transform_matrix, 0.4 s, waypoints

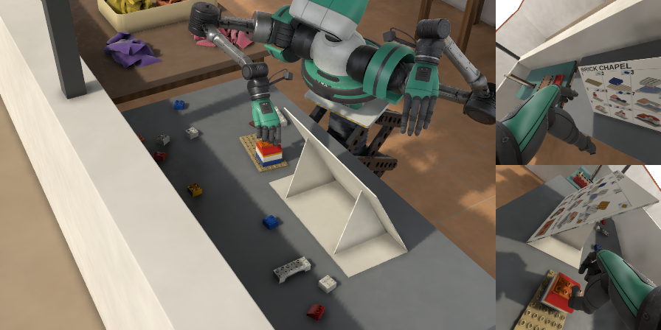R 455 26 92, 0 0 -100, 46 89 0, 15, tips 17 25 107, 18 66 108, 6 43 74, -10 40 66, -22 39 60. L 390 423 338, 0 0 -100, -91 -42 0, 96, tips 15 12 123, 21 -106 124, 4 -106 125, -13 -107 122, -28 -104 102. Base. Camera 1584 971 1189, -57 -53 -63, -68 73 0
right matrix: -0.887 0.462 0.000 0.455 0.462 0.887 0.005 0.026 0.003 0.004 -1.000 0.092; gripper: 0.015; thumb: 0.017 0.025 0.107; index: 0.018 0.066 0.108; middle: 0.006 0.043 0.074; ring: -0.010 0.040 0.066; little: -0.022 0.039 0.060
left matrix: 0.421 -0.907 0.000 0.390 -0.907 -0.421 0.001 0.423 -0.001 -0.001 -1.000 0.338; gripper: 0.096; thumb: 0.015 0.012 0.123; index: 0.021 -0.106 0.124; middle: 0.004 -0.106 0.125; ring: -0.013 -0.107 0.122; little: -0.028 -0.104 0.102
base: 0.000 0.000 0.000

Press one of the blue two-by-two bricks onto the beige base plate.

right matrix: -0.887 0.462 0.004 0.455 0.462 0.887 0.009 0.026 0.001 0.010 -1.000 0.098; gripper: 0.012; thumb: 0.017 0.027 0.107; little: -0.021 0.039 0.060
left matrix: 0.421 -0.907 0.000 0.390 -0.907 -0.421 0.001 0.423 -0.001 0.000 -1.000 0.337
